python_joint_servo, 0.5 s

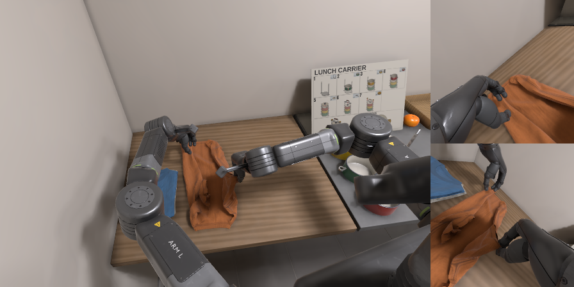R joints 97 9 -91 99 51 -90 92, 504 56 97, 3 0 -100, 100 -4 3, 0, tips 14 39 125, 22 48 125, 7 48 126, -10 43 56, -22 42 51. L joints 98 26 -100 46 117 -48 -14, 712 173 87, -6 -18 -98, -88 47 -4, 28, tips 15 -26 124, 24 -68 125, 6 -68 125, -9 -40 66, -21 -39 60. Torso joints 221. Base. Camera 24 273 764, 69 -20 -69, -32 -95 -4
right.servo_j([1.688, 0.165, -1.595, 1.731, 0.892, -1.575, 1.611])
right.gripper.move(0.000)
right.move_thumb(0.014, 0.039, 0.125)
right.move_index(0.022, 0.048, 0.125)
right.move_middle(0.007, 0.048, 0.126)
right.move_ring(-0.010, 0.043, 0.056)
right.move_little(-0.022, 0.042, 0.051)
left.servo_j([1.714, 0.457, -1.753, 0.803, 2.047, -0.831, -0.246])
left.gripper.move(0.028)
left.move_thumb(0.015, -0.026, 0.124)
left.move_index(0.024, -0.068, 0.125)
left.move_middle(0.006, -0.068, 0.125)
left.move_ring(-0.009, -0.040, 0.066)
left.move_little(-0.021, -0.039, 0.060)
torso.move(0.221)
base.move(0.000, 0.000, 0.000)

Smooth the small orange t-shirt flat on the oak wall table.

right.servo_j([1.679, 0.137, -1.585, 1.572, 0.886, -1.498, 1.503])
right.move_thumb(0.018, 0.064, 0.115)
right.move_index(0.020, 0.037, 0.120)
right.move_middle(0.005, 0.037, 0.120)
left.gripper.move(0.027)
left.move_ring(-0.010, -0.041, 0.066)
base.move(-0.037, -0.004, 0.000)
